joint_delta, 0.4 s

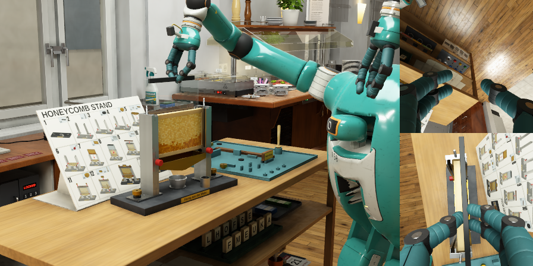R joints 115 71 -67 79 -79 95 -75, 563 -266 350, 34 12 -93, 37 -93 1, 1, tips 0 -10 145, 12 8 146, -12 8 146. L joints 113 97 -56 109 -63 106 110, 376 324 365, 26 -10 -96, 44 90 3, 38, tips 0 28 146, 12 -27 146, -12 -27 147. Torso joints 469. Base. Camera 1136 1139 480, -41 -89 -19, -91 42 0

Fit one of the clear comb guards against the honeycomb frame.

R435529498582484435530499t500524486i500479489m500480490 L500500500500500500500501t500500500i500500500m500500500
